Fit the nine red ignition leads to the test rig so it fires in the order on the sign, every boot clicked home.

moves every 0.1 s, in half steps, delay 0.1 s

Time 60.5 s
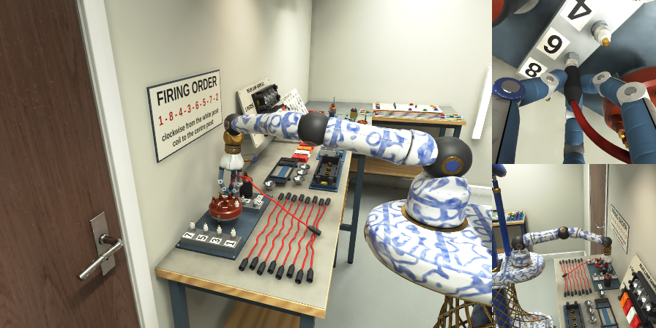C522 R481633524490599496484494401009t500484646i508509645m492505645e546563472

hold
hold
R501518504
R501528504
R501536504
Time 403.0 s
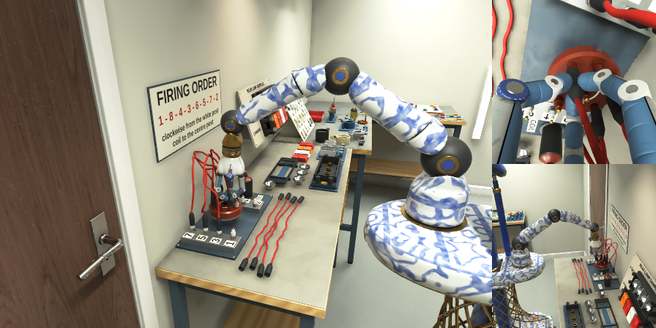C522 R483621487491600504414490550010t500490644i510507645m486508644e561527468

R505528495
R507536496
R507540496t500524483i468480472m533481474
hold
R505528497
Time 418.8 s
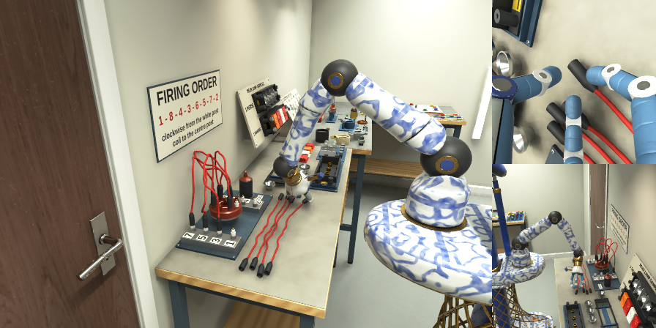C522 R553644532540571558459571442029t500477647i520511646m480511646e562528474

R506526510
R501520502
R502514501
R500508500
Rm499503501
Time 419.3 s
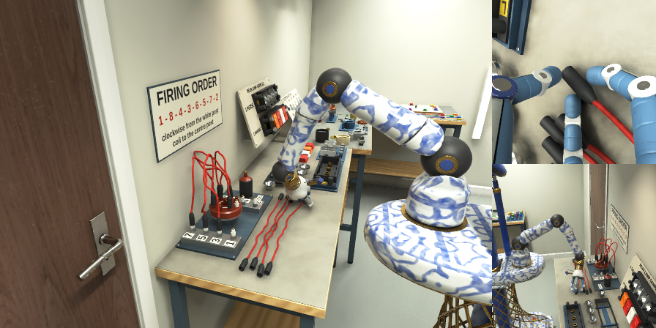C522 R554649534542571557457571444027t500477647i520511646m482509646e560534477

Rm498504501
hold
Rt500507500i493496501m506499501
Ri490495501m511498502
Rm513498501
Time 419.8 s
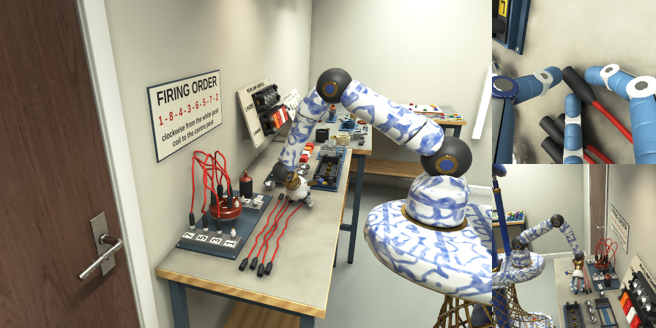C522 R554649534541571557457570444022t500480647i517509647m484509646e560534477

Rm511497500
Rm510498497
Rm508500494
Rm501505497
Rm495509498
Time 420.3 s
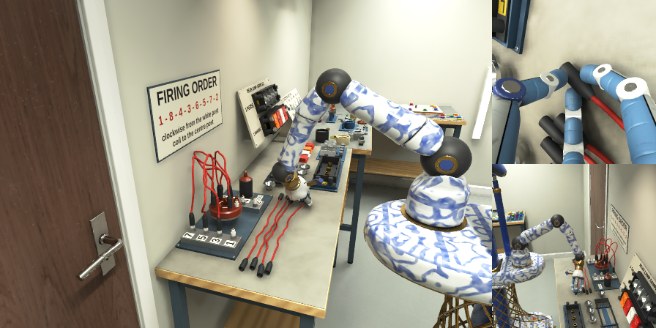C522 R554649534542571557457571444015t500484647i517506649m488506648e559534477

Rm495509498
Rm497507497
Rm503497501
Rm508494502
Rm509491501
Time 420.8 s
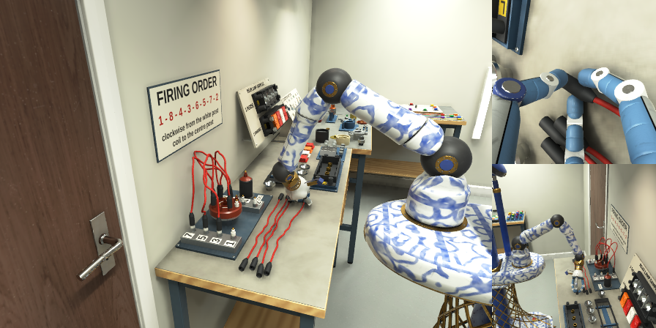C522 R554649534542571557457570444017t500484647i513506648m483510646e559534477

Rm510493500
Rm513494497
Rm514498494
Rm511503494
Rm504511497
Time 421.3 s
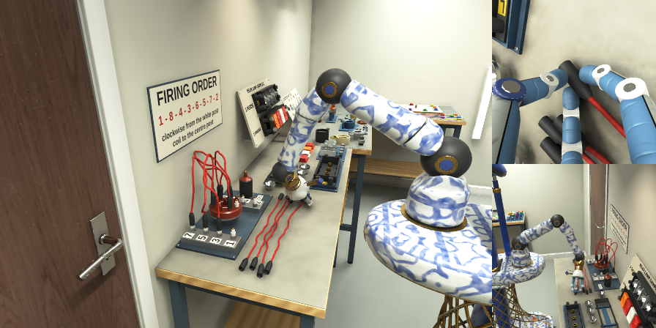C522 R554649534542571557457571444014t500484647i516506649m488503648e559534477

Rm499516498
hold
Rm499498499
Rm500494500
Rm501490501
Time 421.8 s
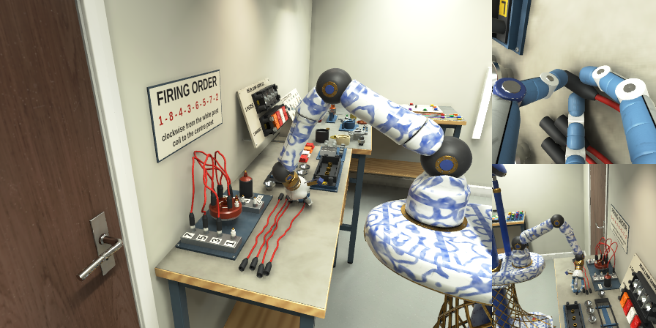C522 R554649534542571557457571444017t500484647i515506649m485510646e559534477

Rm504490501
Rm507493500
Rm510498498
Rm512505495
Rm510512495
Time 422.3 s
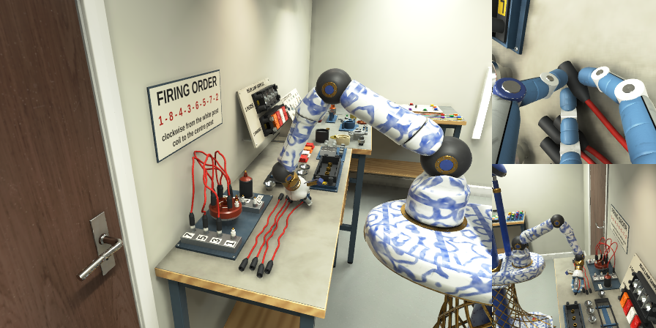C522 R554649534542571557457571444014t500484647i514506649m485502649e559534477

Rm507518496
hold
R500502500
Rm499495501
Rm498491502
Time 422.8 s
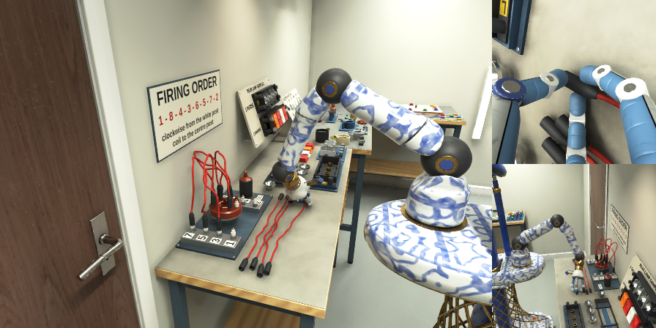C522 R554649534542571557457571444017t500484647i516506649m488512645e559534477

Ri495500498
Ri499500500m502499500
Ri503501501m502504498
Rt500499500
Rt500497500i503502500m500504498
